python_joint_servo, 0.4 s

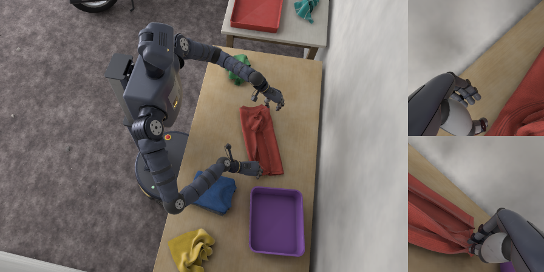R joints 39 48 -75 107 -11 -46 79, 558 -155 818, 40 9 -91, 89 21 41, 0, tips 13 41 125, 21 50 126, 2 49 125, -13 47 122, -28 49 110. L joints 31 35 -35 104 25 -71 32, 587 201 881, 9 -1 -100, -99 12 -9, 33, tips 15 -23 124, 21 -71 126, 4 -70 125, -12 -71 122, -27 -73 109. Torso joints 717. Base. Camera 453 -776 2382, -12 44 -89, 98 21 -2
right.servo_j([0.681, 0.831, -1.310, 1.860, -0.196, -0.798, 1.385])
right.gripper.move(0.000)
right.move_thumb(0.013, 0.041, 0.125)
right.move_index(0.021, 0.050, 0.126)
right.move_middle(0.002, 0.049, 0.125)
right.move_ring(-0.013, 0.047, 0.122)
right.move_little(-0.028, 0.049, 0.110)
left.servo_j([0.536, 0.618, -0.616, 1.813, 0.445, -1.237, 0.558])
left.gripper.move(0.033)
left.move_thumb(0.015, -0.023, 0.124)
left.move_index(0.021, -0.071, 0.126)
left.move_middle(0.004, -0.070, 0.125)
left.move_ring(-0.012, -0.071, 0.122)
left.move_little(-0.027, -0.073, 0.109)
torso.move(0.717)
base.move(0.000, 0.000, 0.000)

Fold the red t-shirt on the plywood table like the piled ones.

right.servo_j([0.681, 0.880, -1.328, 1.943, -0.203, -0.837, 1.404])
right.move_thumb(0.019, 0.078, 0.105)
right.move_index(0.019, 0.028, 0.115)
right.move_middle(0.005, 0.040, 0.120)
left.servo_j([0.535, 0.617, -0.617, 1.812, 0.444, -1.236, 0.558])
left.gripper.move(0.032)
left.move_ring(-0.013, -0.070, 0.122)
